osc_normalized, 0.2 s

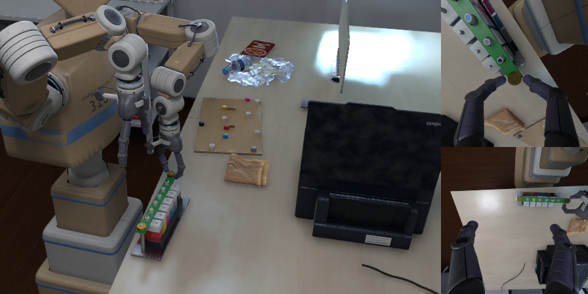R 280 -249 385, 0 0 -100, 0 100 0, 126, tips 0 -74 146, 0 74 147. L 270 29 113, 0 0 -100, -85 52 0, 30, tips 0 23 146, 0 -23 146. Base. Camera 734 -1260 1094, -20 81 -55, 97 25 2

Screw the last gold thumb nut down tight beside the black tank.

[0.000, 0.000, 0.000, 0.000, 0.000, 0.000, -1.00, 0.000, 0.000, 0.000, 0.000, 0.000, 0.000, 0.001, -0.002, -0.002, 0.001, 0.001, 0.004, 0.53, 0.000, 0.000, 0.000, 0.000, 0.000, 0.000, 0.000, 0.000, 0.000]
